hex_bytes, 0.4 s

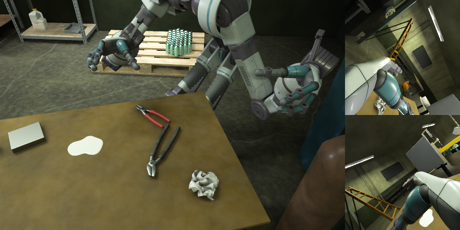R -201 438 768, 32 20 -93, -87 -32 -37, 119, tips 21 -14 152, 30 130 154, 6 130 155. L 259 393 557, -98 1 -18, -18 -3 98, 119, tips 21 13 152, 30 -130 154, 6 -130 154. Camera 675, -1 66 75, 100 2 0

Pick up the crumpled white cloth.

8346DDC61A886DB7690008008008008008008008008008008007FF7FD801800800000800800800800800800800800800
